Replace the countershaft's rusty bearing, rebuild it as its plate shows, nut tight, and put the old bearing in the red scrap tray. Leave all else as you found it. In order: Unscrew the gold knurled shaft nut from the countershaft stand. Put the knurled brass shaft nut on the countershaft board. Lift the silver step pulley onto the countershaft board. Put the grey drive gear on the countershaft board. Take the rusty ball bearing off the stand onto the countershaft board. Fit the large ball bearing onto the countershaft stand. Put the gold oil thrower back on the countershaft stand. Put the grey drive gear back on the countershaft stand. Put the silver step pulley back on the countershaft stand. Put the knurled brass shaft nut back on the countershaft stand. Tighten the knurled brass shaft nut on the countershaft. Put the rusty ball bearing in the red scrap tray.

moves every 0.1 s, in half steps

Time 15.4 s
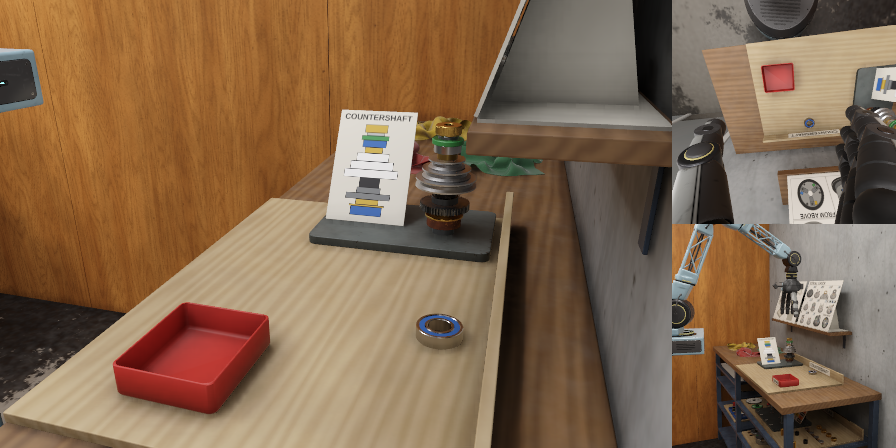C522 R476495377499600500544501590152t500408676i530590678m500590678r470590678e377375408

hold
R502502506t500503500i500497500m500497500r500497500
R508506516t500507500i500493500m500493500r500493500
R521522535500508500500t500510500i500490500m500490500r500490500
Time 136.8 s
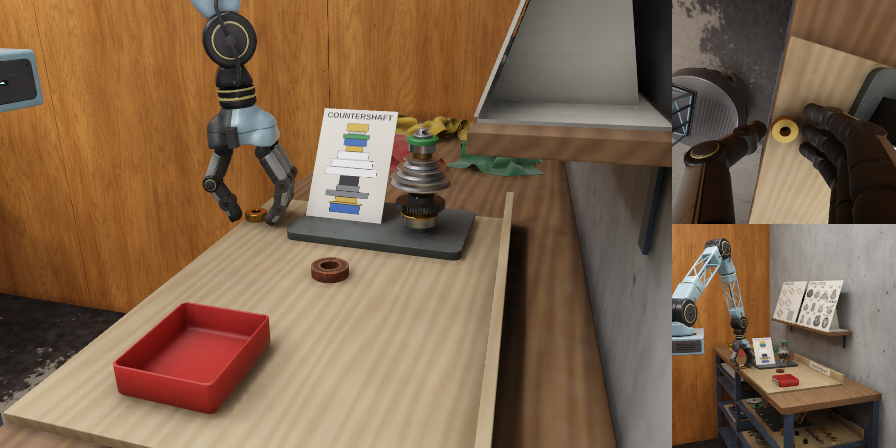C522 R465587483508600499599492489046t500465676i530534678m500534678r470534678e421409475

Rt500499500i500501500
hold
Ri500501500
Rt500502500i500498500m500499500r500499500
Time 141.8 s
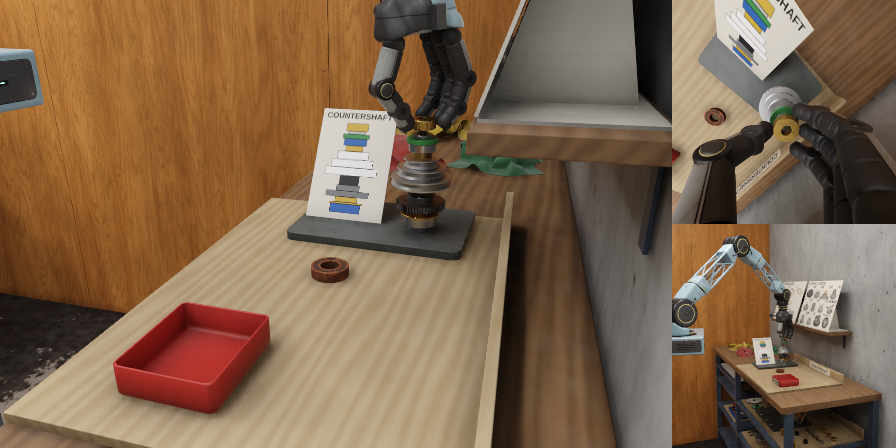C522 R532544459510599504591490540033t500474675i530518677m500530679r470520677e432408442

R497504500501526502500
R497504503501546502500
R497504503500564500500
R498504504500572500500
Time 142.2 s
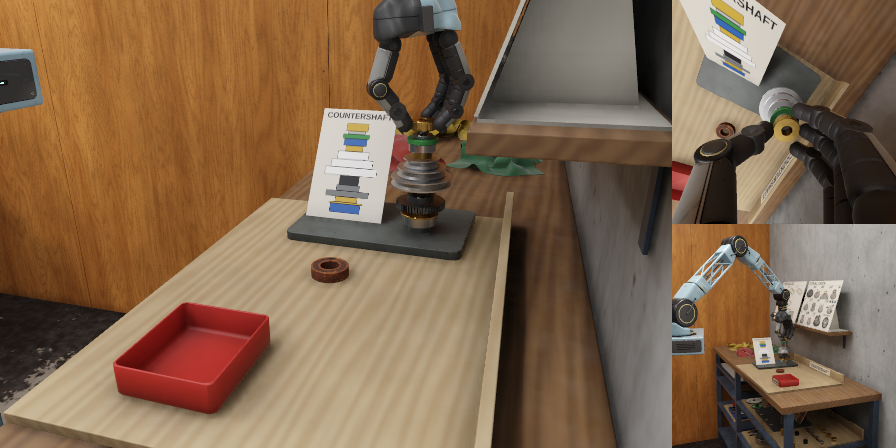C522 R531544460510599501599490508033t500475676i530518677m500530679r470520677e431408448

R498502504500570500500
R498498501500548500500
R498494501499522498500
hold
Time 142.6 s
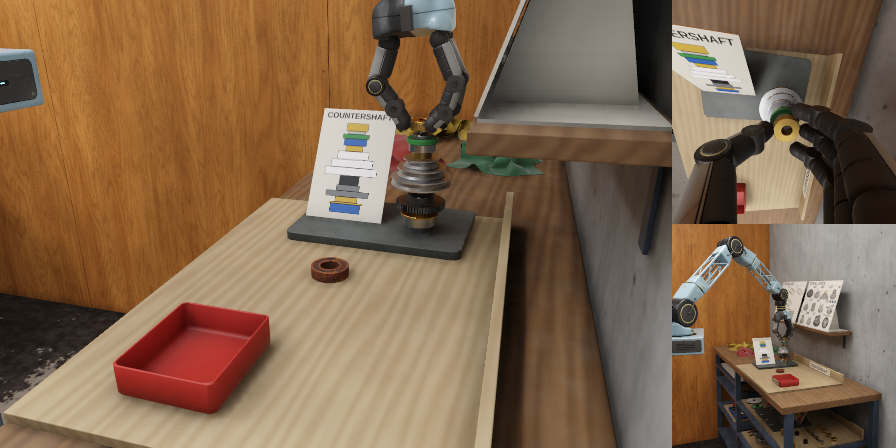C522 R531544460510599498596490474033t500474676i530518677m500530679r470520677e429408455

R499496498500502500500
hold
hold
hold
Rt500494500i500504500m500504500r500505501
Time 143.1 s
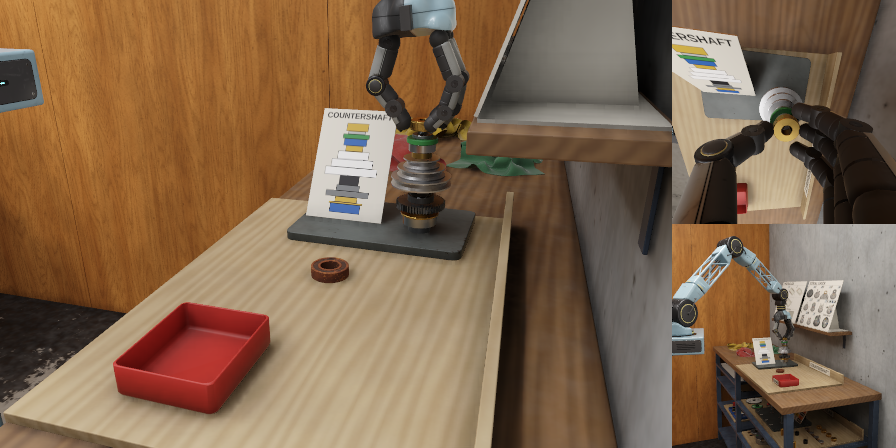C522 R531543460510599498596490472033t500474676i530519677m500531679r470520677e429408455

Rt500495499
Ri500504501m500504500r500505501
Rt500494500i500505501m500504500r500505501
Rt500492500m500502499r500504500
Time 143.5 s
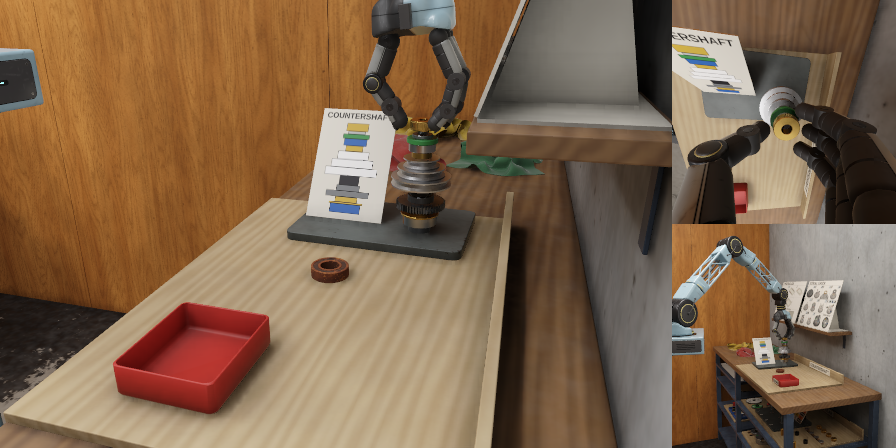C522 R531543460510599498595490472044t500468675i530524678m500536679r470526678e429408455

Rt500492501i500504500r500504500
Ri500504500r500504500
Ri500504500m500501500r500505500
R500500500i500505500r500505500
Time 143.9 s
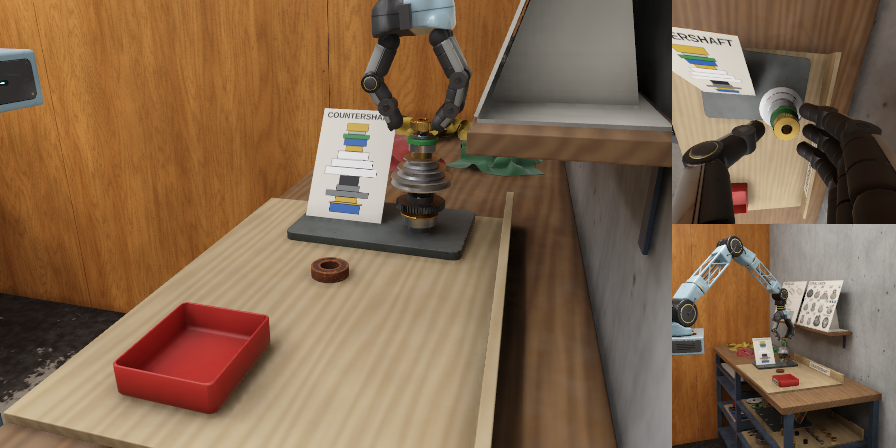C522 R531543460510599498595490472051t500462676i530528678m500536678r470531678e429408456

Ri500505500r500505500
Ri500505500r500504500
Ri500505500r500503500
R495500494500500503500t500502500i500501500m500498500r500499500
